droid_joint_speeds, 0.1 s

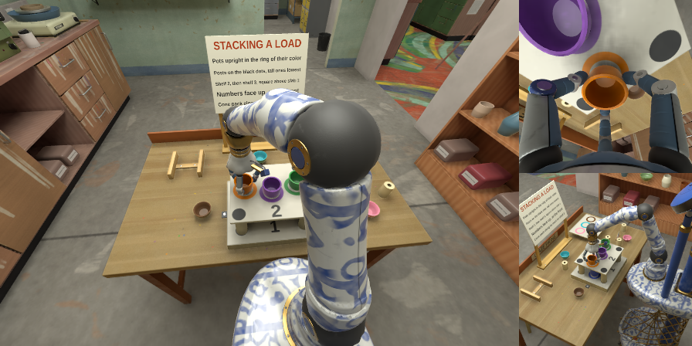R joints -20 16 2 106 -2 56 -84, 458 153 193, 2 -1 -100, -29 96 -1, 57, tips 0 -37 146, 31 18 146, -33 18 146. Torso joints 591. Base. Head -6 49. Camera 17 143 738, 66 -7 -75, -10 -99 0

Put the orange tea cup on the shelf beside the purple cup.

[-0.01, 0.00, 0.00, 0.00, 0.00, 0.01, 0.02, 0.70, 0.000, 0.000, 0.000, 0.000, 0.000, 0.000, 0.000, 0.000, 0.000, -0.001, 0.000, 0.000, 0.00, 0.00, 0.00]
